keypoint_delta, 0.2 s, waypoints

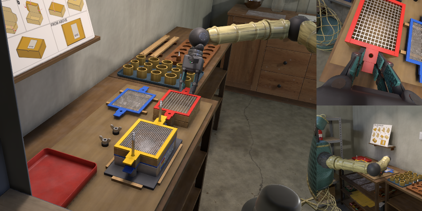R 161 613 1275, -17 86 -48, -94 1 35, 31. Base. Camera 675, 3 48 88, 100 -6 0

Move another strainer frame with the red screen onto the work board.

R500500501471501509530500487
